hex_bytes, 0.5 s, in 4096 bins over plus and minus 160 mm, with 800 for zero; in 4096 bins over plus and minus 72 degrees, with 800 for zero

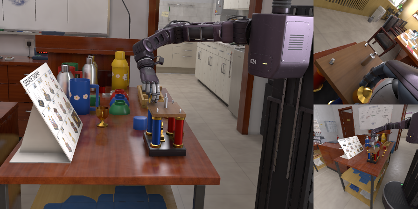R -2 315 1395, 0 100 1, 35 1 -94, 27, tips 12 20 104, 20 59 106, 6 59 105, -8 34 55, -18 33 49. Base. Camera 1245, 1 23 97, 100 -5 0

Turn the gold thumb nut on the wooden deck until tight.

8018047F97F17F9567EFC8098A17D87F47A97EF7F97B17F28007FA7F28068087F4800800800
